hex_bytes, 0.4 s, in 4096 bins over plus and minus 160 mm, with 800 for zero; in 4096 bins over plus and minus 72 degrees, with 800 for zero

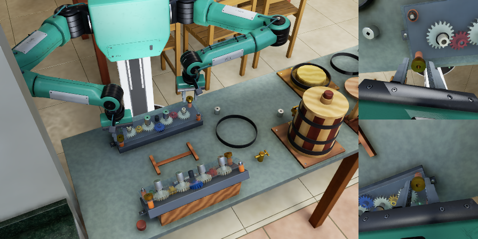R -233 1014 859, 0 100 0, -97 0 -22, 27. L 39 1015 1075, -1 99 12, -99 0 -13, 38. Base. Camera 1092, 0 73 68, 100 1 0

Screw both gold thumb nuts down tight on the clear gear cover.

800800800800800800FF17FB80C7F87F78A4800A70800800800
